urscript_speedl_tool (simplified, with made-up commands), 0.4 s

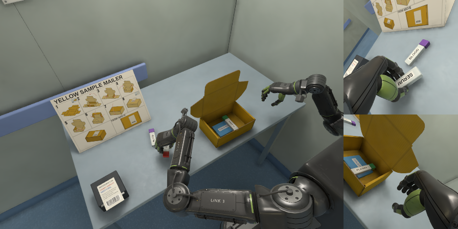R 456 755 729, -15 98 11, -76 -19 63, 35, tips 15 22 124, 21 71 126, 4 72 126, -12 72 122, -27 74 109. L -69 855 542, 0 100 0, 100 0 -10, 22, tips 16 -28 124, 21 -65 126, 4 -65 125, -12 -64 122, -27 -61 109. Base. Camera 1687, -4 75 66, 100 5 0

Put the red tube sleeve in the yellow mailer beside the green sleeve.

right: speedl(in_tool([0.000, 0.000, 0.000, 0.00, 0.00, 0.00]), a=5)
right: rq_move(163)
right: set_thumb([0.000, 0.000, 0.000])
right: set_index([0.000, 0.000, 0.000])
right: set_middle([0.000, 0.000, 0.000])
right: set_ring([0.000, 0.000, 0.000])
right: set_little([0.000, 0.000, 0.000])
left: speedl(in_tool([-0.001, -0.003, -0.040, 0.00, 0.00, 0.26]), a=5)
left: rq_move(235)
left: set_thumb([0.000, 0.000, 0.000])
left: set_index([0.000, 0.000, 0.000])
left: set_middle([0.000, 0.000, 0.000])
left: set_ring([0.000, 0.000, 0.000])
left: set_little([0.000, 0.000, 0.000])
set_base([0.000, 0.000, 0.000])
